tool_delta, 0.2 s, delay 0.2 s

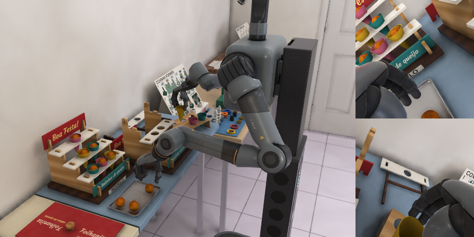R 8 659 1578, 0 100 0, -67 1 74, 44, tips 17 16 123, 26 76 125, 6 77 125, -13 41 62. L -116 768 1126, 0 100 1, 91 0 -41, 46, tips 16 -15 124, 26 -78 125, 6 -78 125, -13 -40 67. Base. Camera 837, 0 42 91, 100 1 0

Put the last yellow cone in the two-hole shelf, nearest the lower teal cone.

R579492449500500469485t500504499i500498500m500498500r500500500 L500500500500500500501t500500500i500499500m500499500r500500500 B500500500
